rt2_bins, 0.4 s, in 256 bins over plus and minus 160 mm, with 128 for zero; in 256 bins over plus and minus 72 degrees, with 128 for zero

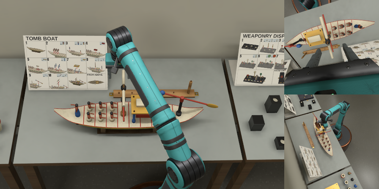R 450 137 391, 0 0 -100, 19 98 0, 70. Camera -588 331 1696, 57 -17 -81, -22 -97 5

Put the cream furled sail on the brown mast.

0 139 186 130 129 128 128 93
